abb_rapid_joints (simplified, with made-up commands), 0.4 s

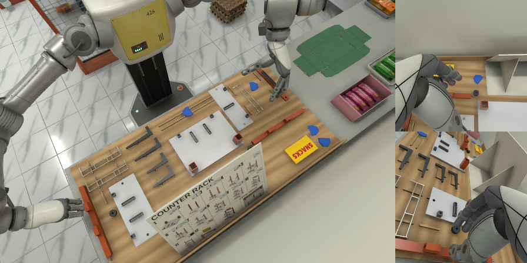R joints 32 77 -11 81 112 -92 -61, 567 -554 933, 0 1 -100, 33 94 1, 30, tips 15 28 134, 25 74 135, 6 74 135, -11 74 131. L joints 85 71 -54 98 -89 85 -100, 602 184 1121, -12 -47 -88, -88 -36 31, 104, tips 9 10 133, 25 -112 135, 6 -113 135, -11 -113 131. Torso joints 632. Base. Camera 839 -190 1701, -33 19 -92, 54 84 -2
T_ROB_R: MoveAbsJ [31.9,77.3,-10.7,81.4,112.2,-91.5,-61.3], v10, fine, tool0;
T_ROB_R: g_MoveTo 29.6;
T_ROB_R: Set_thumb [14.8,27.9,134.1];
T_ROB_R: Set_index [24.8,73.8,135.4];
T_ROB_R: Set_middle [6.4,73.7,135.3];
T_ROB_R: Set_ring [-11.2,74.5,131.3];
T_ROB_L: MoveAbsJ [85.0,70.8,-53.6,97.8,-88.8,85.2,-99.5], v10, fine, tool0;
T_ROB_L: g_MoveTo 103.7;
T_ROB_L: Set_thumb [8.8,9.9,133.1];
T_ROB_L: Set_index [24.9,-112.5,134.8];
T_ROB_L: Set_middle [6.5,-112.6,135.3];
T_ROB_L: Set_ring [-11.4,-113.2,131.3];
Set_torso [632.0];
Set_base [0.0,0.0,0.0];

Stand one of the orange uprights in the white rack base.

T_ROB_R: MoveAbsJ [42.4,67.9,-17.6,67.1,106.1,-101.8,-79.6], v150, fine, tool0;
T_ROB_R: Set_thumb [14.5,27.8,134.0];
T_ROB_R: Set_index [24.7,73.8,135.0];
T_ROB_R: Set_middle [6.4,74.3,135.4];
T_ROB_R: Set_ring [-11.2,74.8,131.4];
T_ROB_L: MoveAbsJ [85.0,70.9,-53.6,97.9,-88.7,85.2,-99.5], v10, fine, tool0;
Set_base [0.1,-0.1,0.0];
